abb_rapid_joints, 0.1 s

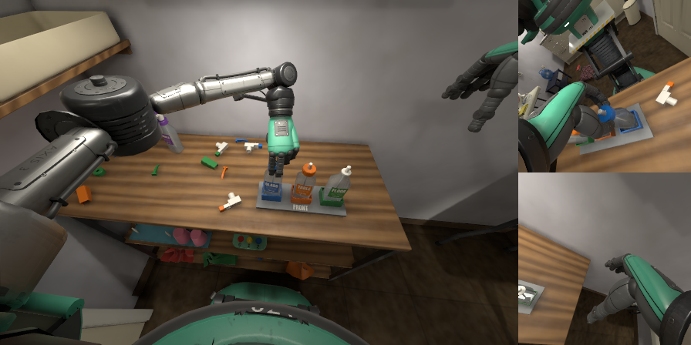R joints 72 79 -40 117 71 -89 42, 477 -351 356, 0 0 -100, 98 -18 0, 96, tips 15 -12 123, 21 106 124, 4 106 125, -13 107 122, -28 104 102. L joints 92 11 -93 62 121 -103 -117, 451 6 171, -1 0 -100, 99 15 -1, 29, tips 15 -25 124, 23 -68 125, 7 -69 125, -10 -43 56, -22 -42 51. Torso joints 258. Base. Camera 127 9 545, 62 8 -78, 11 -99 -1
T_ROB_R: MoveAbsJ [71.8,78.7,-39.9,116.6,71.2,-88.6,41.8], vmax, fine, tool0;
T_ROB_R: g_MoveTo 96.0;
T_ROB_R: Set_thumb [15.0,-12.0,123.1];
T_ROB_R: Set_index [21.1,105.6,124.2];
T_ROB_R: Set_middle [4.0,106.3,125.3];
T_ROB_R: Set_ring [-12.5,106.7,121.6];
T_ROB_R: Set_little [-28.1,104.4,102.2];
T_ROB_L: MoveAbsJ [92.2,10.7,-93.0,62.5,121.1,-102.9,-117.1], vmax, fine, tool0;
T_ROB_L: g_MoveTo 28.8;
T_ROB_L: Set_thumb [15.1,-24.8,124.3];
T_ROB_L: Set_index [23.4,-68.1,125.2];
T_ROB_L: Set_middle [6.6,-69.0,125.2];
T_ROB_L: Set_ring [-10.1,-43.2,55.6];
T_ROB_L: Set_little [-21.9,-41.6,50.8];
Set_torso [258.4];
Set_base [0.0,0.0,0.0];

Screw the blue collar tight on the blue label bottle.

T_ROB_R: MoveAbsJ [71.8,78.7,-40.0,116.6,71.2,-88.6,41.8], vmax, fine, tool0;
T_ROB_R: Set_thumb [14.9,-12.0,123.1];
T_ROB_L: MoveAbsJ [92.3,10.6,-93.0,62.5,121.0,-102.9,-117.0], vmax, fine, tool0;
T_ROB_L: g_MoveTo 13.8;
T_ROB_L: Set_thumb [15.1,-35.8,122.3];
T_ROB_L: Set_index [23.4,-63.1,124.2];
T_ROB_L: Set_middle [6.6,-63.0,124.2];
T_ROB_L: Set_ring [-10.4,-42.7,55.7];
T_ROB_L: Set_little [-21.5,-41.6,50.8];
